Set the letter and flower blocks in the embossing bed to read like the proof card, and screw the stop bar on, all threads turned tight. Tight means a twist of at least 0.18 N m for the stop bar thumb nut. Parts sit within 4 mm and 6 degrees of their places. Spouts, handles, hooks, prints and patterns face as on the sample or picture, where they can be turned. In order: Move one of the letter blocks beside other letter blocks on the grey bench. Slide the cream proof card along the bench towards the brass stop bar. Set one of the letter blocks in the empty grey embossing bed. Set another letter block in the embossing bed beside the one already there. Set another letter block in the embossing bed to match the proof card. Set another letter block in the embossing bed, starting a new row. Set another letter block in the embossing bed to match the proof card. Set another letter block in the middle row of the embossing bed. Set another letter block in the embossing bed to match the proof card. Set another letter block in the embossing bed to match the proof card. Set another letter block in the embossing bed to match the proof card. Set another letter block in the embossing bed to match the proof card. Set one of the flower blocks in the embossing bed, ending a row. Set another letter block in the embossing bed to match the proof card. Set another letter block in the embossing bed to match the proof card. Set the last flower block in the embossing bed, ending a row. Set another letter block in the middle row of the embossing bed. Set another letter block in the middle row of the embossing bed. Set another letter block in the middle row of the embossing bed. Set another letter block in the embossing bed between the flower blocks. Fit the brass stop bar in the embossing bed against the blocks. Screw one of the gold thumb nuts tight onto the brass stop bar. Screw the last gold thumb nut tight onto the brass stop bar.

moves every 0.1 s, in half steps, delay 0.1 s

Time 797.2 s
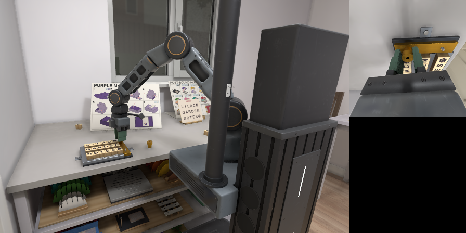C516 R441588455499600500551501414025e505485436

hold
R500500500498504499500
hold
hold
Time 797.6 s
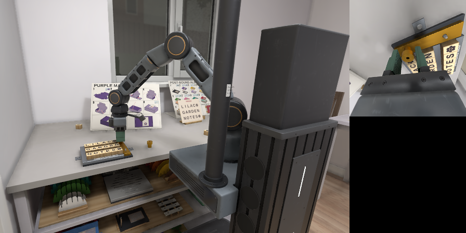C516 R441588455500600500525500403033e505485436

hold
hold
R500500500500484500500
R500500500500464500500
R500500500500434500500
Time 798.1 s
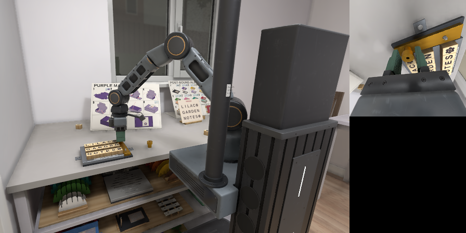C516 R441588455500600499532500405034e505485436

R500500500500408500500
R502500501500394500500
R502500501502392501500
R500500500499392502500
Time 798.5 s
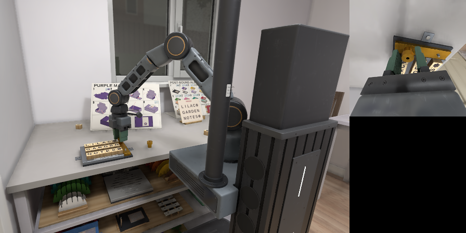C516 R441588455500600500577499437034e504486436

R500500500499392502500
R500500500499390502500
R500498500500392500500
R500500500500392500500
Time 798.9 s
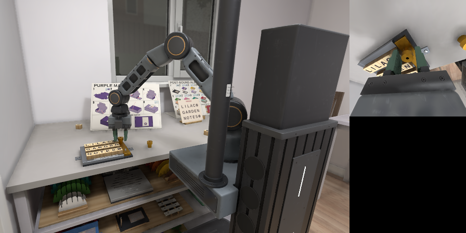C516 R441588455500600500598500520034e505485436

R500500500500392500500
R500500500499392502500
R500500500499392502500
R500500500500392500500
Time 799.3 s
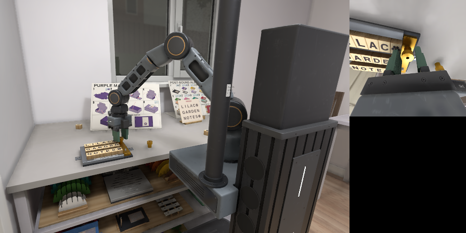C516 R441588455500600499555501583034e504485436

R500500500500392500500
R500500500499392502500
R502500501499392502500
R500498500501392503500
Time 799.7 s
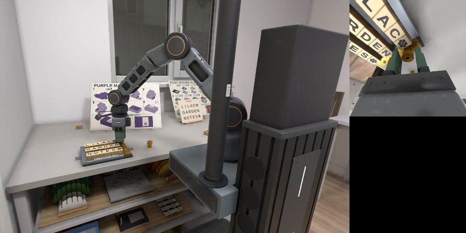C516 R441588455500600499481501598034e504486436

R500500500502392501500
R500500500500390500500
R500500500500392500500
R500500500499392502500
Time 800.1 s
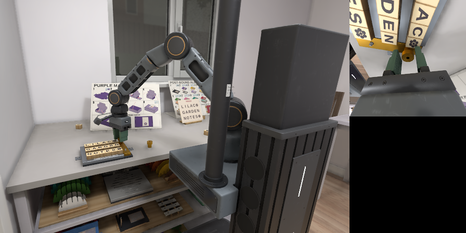C516 R441588455500600500417501556034e504485436

R500500500499392502500
R500500500500390500500
R500500500500390500500
R500500500499390502500
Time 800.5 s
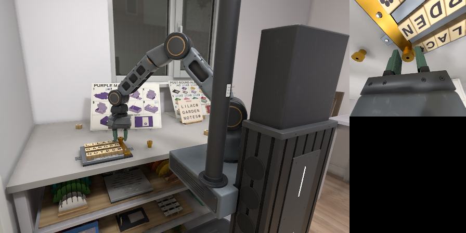C516 R441588455501600500402500480034e504486436

R502500501499400502500
R502498501500436500500
hold
hold
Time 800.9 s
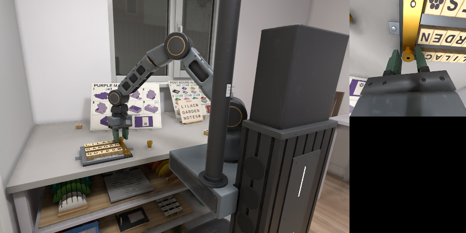C516 R441588455501600500429500430034e504485436

R500500500500500500487
hold
hold
hold
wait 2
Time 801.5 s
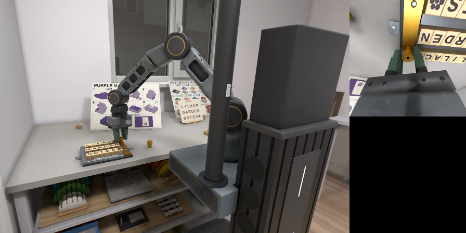C516 R441588455501600500429500430027e504486436

hold
R500500500500500500494
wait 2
R502500501500542500500
R502500501500584500500
R502500501500602500500
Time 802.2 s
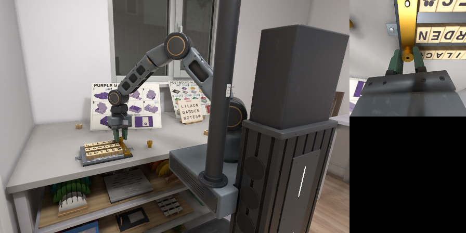C516 R441588455501600500422500438026e504486436

R502500501501602498500
R502500501501604498500
R502500501501604498500
R502500501501604498500
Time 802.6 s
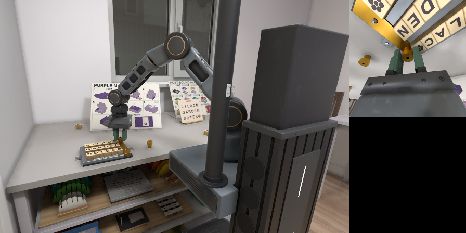C516 R441588455500600500401500516026e505485436

R502500501502604496500
R502500501502602496500
R502500501501604498500
R502500501501604498500
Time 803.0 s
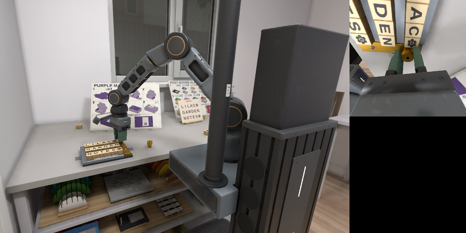C516 R441588455500600500438500579026e504485435

R502500501501600498500
R498500499499466502500
R498500499499426502500
hold
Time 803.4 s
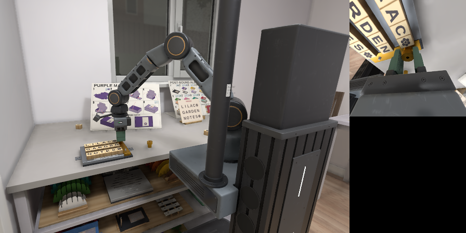C516 R441588455501600501469500595025e504485436

hold
hold
R500500500500500500490
hold
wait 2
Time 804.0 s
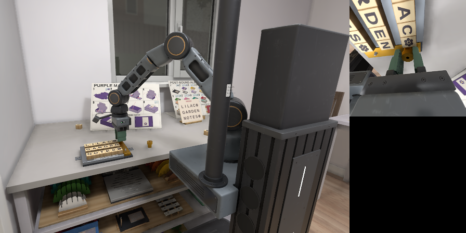C516 R441588455500600501449500586025e504485436

hold
hold
R500500500500504500500
R500500500500512500500
R500500500500516500500
